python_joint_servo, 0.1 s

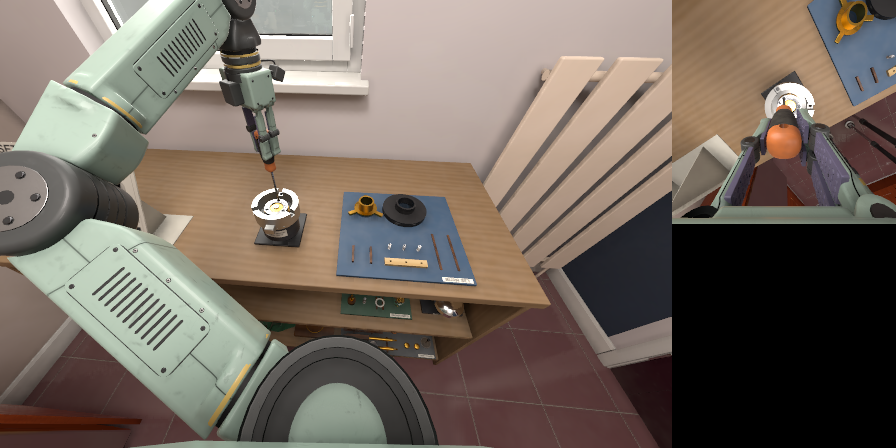R joints -65 112 68 83 69 113 11, 702 170 263, 0 0 -100, -60 -80 0, 31. Torso joints 592. Base. Camera 235 1 520, 67 1 -74, 1 -100 0
arm.servo_j([-1.139, 1.957, 1.195, 1.446, 1.202, 1.965, 0.191])
arm.gripper.move(0.031)
torso.move(0.592)
base.move(0.000, 0.000, 0.000)

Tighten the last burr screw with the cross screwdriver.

arm.servo_j([-1.132, 1.939, 1.184, 1.444, 1.221, 1.978, 0.685])
arm.gripper.move(0.021)
